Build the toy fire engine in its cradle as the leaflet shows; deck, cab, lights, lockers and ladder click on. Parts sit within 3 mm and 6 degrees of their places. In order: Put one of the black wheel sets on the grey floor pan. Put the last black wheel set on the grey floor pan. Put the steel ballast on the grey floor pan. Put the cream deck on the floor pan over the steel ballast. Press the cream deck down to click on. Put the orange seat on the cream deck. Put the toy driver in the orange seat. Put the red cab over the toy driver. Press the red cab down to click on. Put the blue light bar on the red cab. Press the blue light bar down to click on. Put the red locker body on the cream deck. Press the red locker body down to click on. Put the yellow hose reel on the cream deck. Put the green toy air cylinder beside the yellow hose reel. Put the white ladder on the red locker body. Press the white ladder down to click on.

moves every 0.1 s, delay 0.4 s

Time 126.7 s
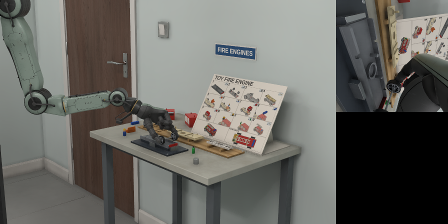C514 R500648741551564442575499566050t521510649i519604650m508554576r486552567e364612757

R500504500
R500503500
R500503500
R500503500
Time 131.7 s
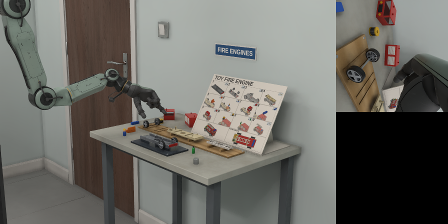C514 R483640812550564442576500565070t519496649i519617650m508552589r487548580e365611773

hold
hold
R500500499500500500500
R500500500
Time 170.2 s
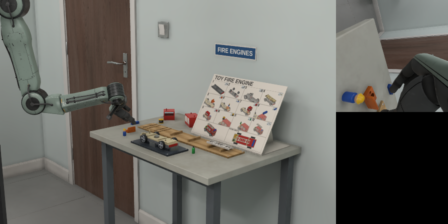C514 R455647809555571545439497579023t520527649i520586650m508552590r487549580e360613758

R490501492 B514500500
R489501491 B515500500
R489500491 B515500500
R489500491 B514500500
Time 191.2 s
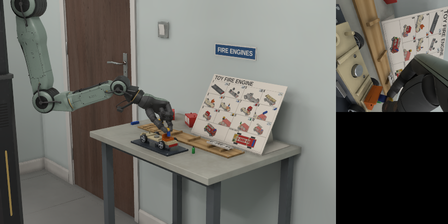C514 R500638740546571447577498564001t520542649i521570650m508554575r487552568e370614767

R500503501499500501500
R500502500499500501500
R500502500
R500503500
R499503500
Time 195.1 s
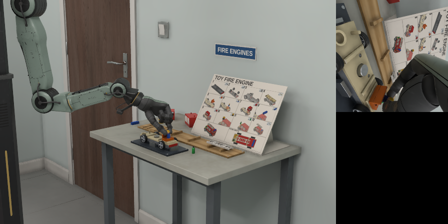C514 R500641740546571446577499564000t520543648i521570650m508554575r487552568e370614767

R500505500
R499507500
R500509500
hold
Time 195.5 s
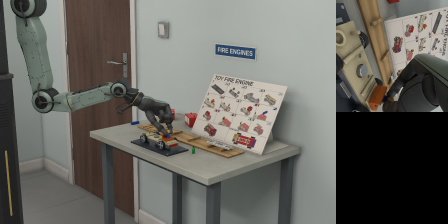C514 R500641740546571446577499564000t520543648i521570650m508554575r487552568e370614767

hold
R499508499
hold
R499507499
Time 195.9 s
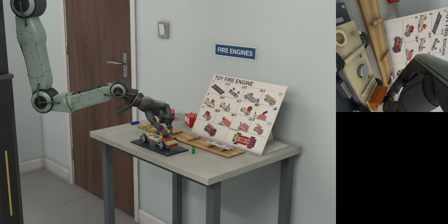C514 R500641740547570446577498564000t520543648i521570650m508554575r487552568e370614767

R499504499
R499500499
R500495499
R500490499t501508498i502490497
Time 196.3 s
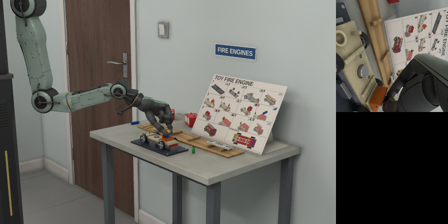C514 R500641741547570446577498564000t520544648i521570650m508554575r487552568e370614767

R500492500
hold
hold
hold
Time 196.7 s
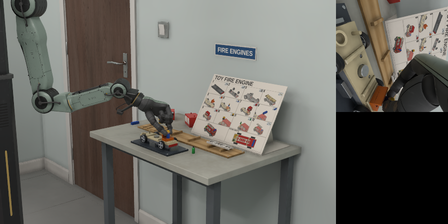C514 R500641740546571446577499564000t521544648i521570650m508554575r487552568e370614767

hold
R499501500500500499500
R499502500500500498500
R499503501500500497500
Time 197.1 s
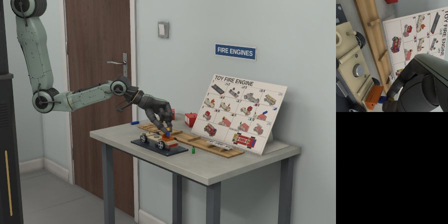C514 R500639740546571446577499564000t520543648i522569650m508554575r487552568e370614767

R500503501500500496500
R500503501500499496500
R500502501
R500503501500500499500
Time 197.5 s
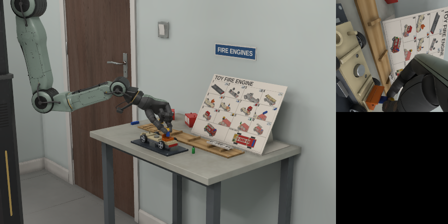C514 R499639740547570446577498564000t520543648i522569650m508554575r487552568e369614767

R501503501
R500502501
R499501501
R498501500
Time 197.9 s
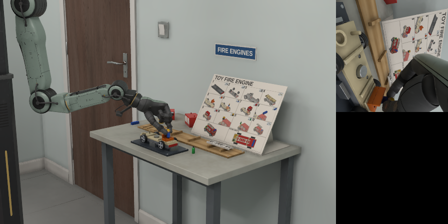C514 R500640741551568447576494565000t520543648i522569650m508554575r487552568e367614767

R498501499
R499500498
R500500498
R501500498
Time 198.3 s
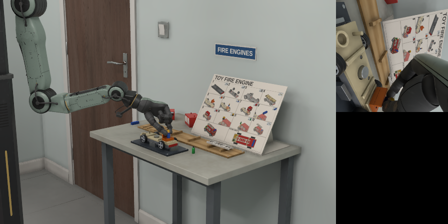C514 R500641741551568447576494564000t520543648i522569650m508554575r487552568e367614767

R502501499
hold
R501500501
R501500502
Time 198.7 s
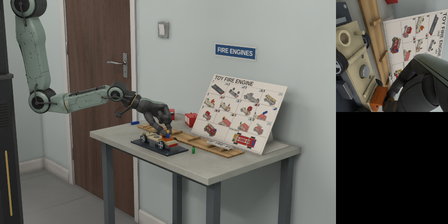C514 R499641741551568447576494565000t520544648i522570650m508554575r487552568e366614767

R501501502
R499502501
R498503500
R499505499
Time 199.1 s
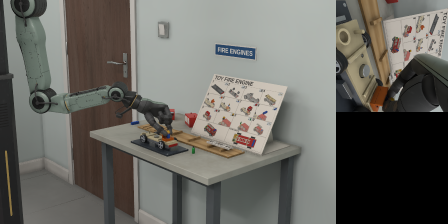C514 R500641740551568447576494564000t520543648i522569650m508554575r487552568e367614767

R500506499
hold
hold
R499500500
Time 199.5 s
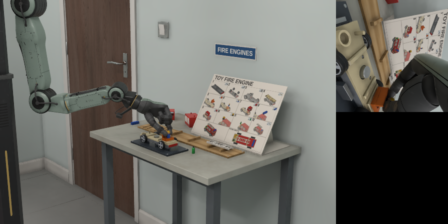C514 R500642741551568447576494564000t520544648i522569650m508554575r487552568e367614767

R499496500
R500493500
R500491500
R500493500
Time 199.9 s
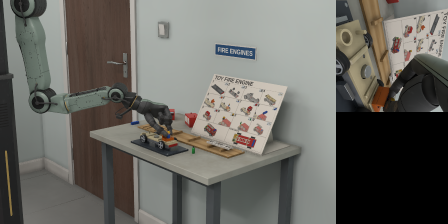C514 R500642741551568447576493564000t519544648i522569650m508554575r487552568e367614767

hold
hold
hold
R500503500500500499500
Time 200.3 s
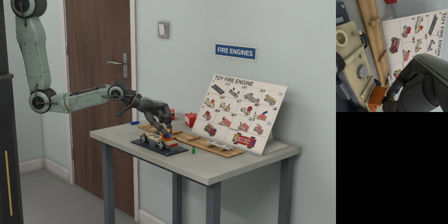C514 R500640741551568447576494565000t520543648i522569650m508554575r487552568e367614767

R500505500500501498500
R501505500
R501503501
R500502501
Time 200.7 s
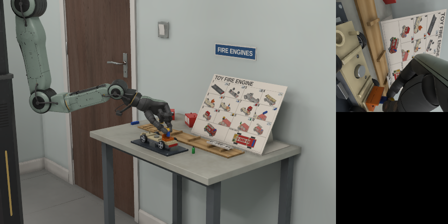C514 R500639741551568447576494565000t520543648i522569650m508554575r487552568e367614767

hold
R499501500
R499502499
hold
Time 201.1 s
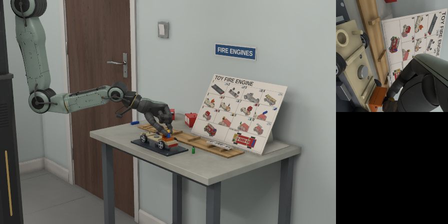C514 R500641741551567446577493564000t520543648i522569650m508554575r487552568e366614767

R501502498
hold
R501502499
R501503500t503508498i501491497
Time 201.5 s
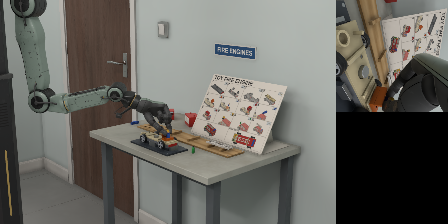C514 R500641741552567446577492564000t520544648i522569650m508554575r487552568e366614768

R500503500
R500504500
hold
hold
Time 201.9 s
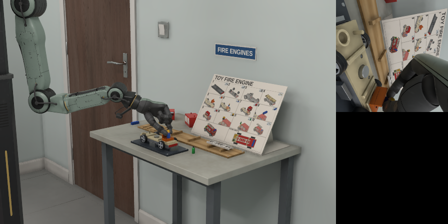C514 R500641741552567446577492564000t520544648i522569650m508554575r487552568e366614767

R500502499
R499500499
hold
hold
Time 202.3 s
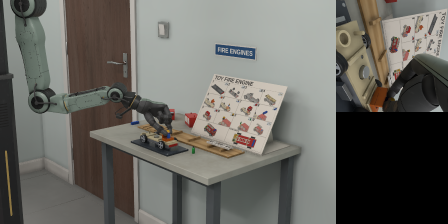C514 R500641741552567446577492564000t520543649i522569650m508554575r487552568e366614768

R499501500
hold
hold
R500501499
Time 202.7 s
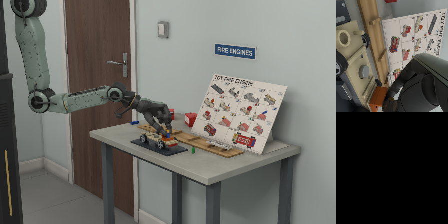C514 R499641741551567446577492564000t520543649i522569650m508554575r487552568e366614768

hold
R501501499
hold
R501502500
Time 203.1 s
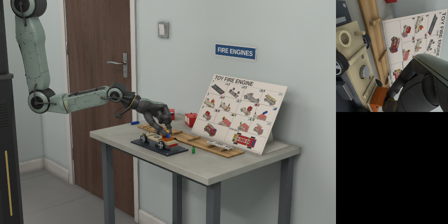C514 R499641741551567446577492564000t520543649i522569650m508554575r487552568e365614768

hold
R501502501
R500502500
hold
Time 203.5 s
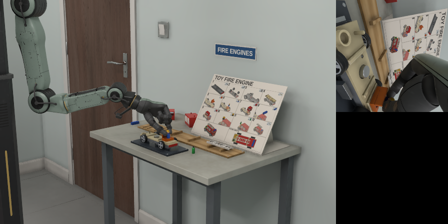C514 R499641741551567446577492564000t520543649i522569650m508554575r487552568e366614768

R500503499
hold
R500504500
hold
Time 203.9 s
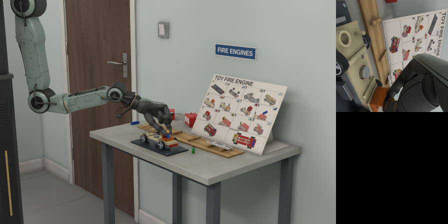C514 R499641741551567446577492564000t520543649i522569650m508554575r487552568e366614768

hold
R501503499
hold
R500500499
R500496499
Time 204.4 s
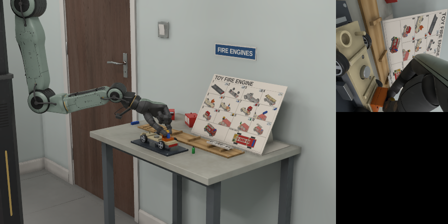C514 R499642741552567446577492564000t520543649i522569650m508554575r487552568e365614768

R501492500
R501489500
R500490500
R500494500
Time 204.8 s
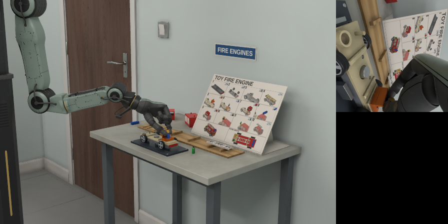C514 R499641741551567446577492564000t520543649i522569650m508554575r487552568e365614768

R500497500
hold
hold
hold
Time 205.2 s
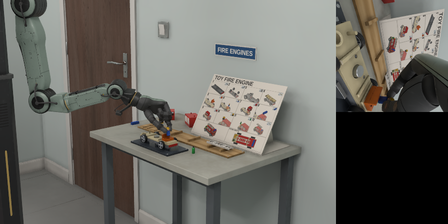C514 R499638741551567446577493564000t521543649i522569650m508554575r487552568e366614767

R501502500502500504500
R502504500503500508500
R502505500502500506500
R501507500
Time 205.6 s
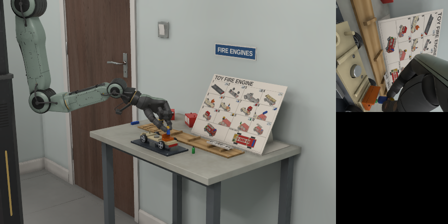C514 R499637741551567446577493564000t521543649i522569650m508554575r487552568e366614767

R499506500
R499503500
R500503500
R501503500t501509497
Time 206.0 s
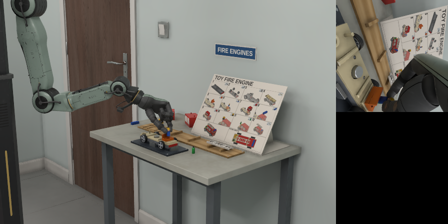C514 R500639741546572448577497564000t521543649i522569650m508554575r487552568e370614766

R500503500
R500503500
R499503500
R500502500
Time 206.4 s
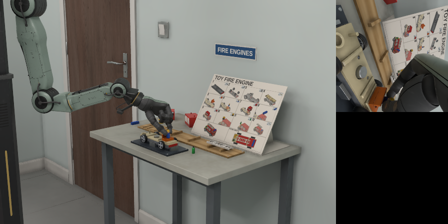C514 R500641741546572448577497564000t521543649i522569650m508554575r487552568e370614767

R500502500
hold
hold
Rt501504499i501496499
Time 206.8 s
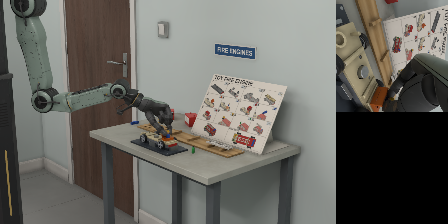C514 R500642741546572448577496564000t520543648i522569650m508554575r487552568e370614767

Rt501500500i500499500
Rt500499500i500501500
hold
Rt500499500i500501500
Rt501499500i500501500
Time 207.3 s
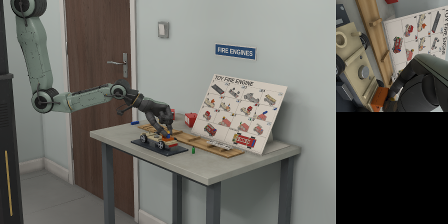C514 R500642741546572448577496564000t520543648i522569650m508554575r487552568e370614767

Rt500494500i499505500m500500501r500500501
Rt500492500i498508500m500500502r500498505
Ri499507500m500499508r500499506
Rt500497500i500503500m500499506r500499506
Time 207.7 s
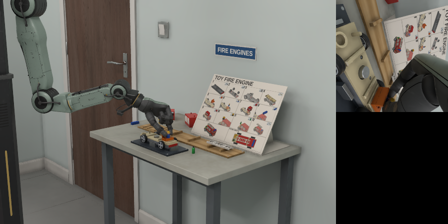C514 R500642741546572448577496564002t520541649i522571650m508554575r487552568e370614767

Rm500499509r500499506
Ri500499500m500500506r500498505
R500498500m500500506r500498504
R500495500
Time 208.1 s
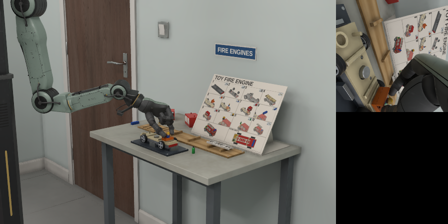C514 R500642741546572448577497564012t520534649i520579650m508553580r487551573e370614767

R500491500m500500502
R500486500
R500482500
R500480500
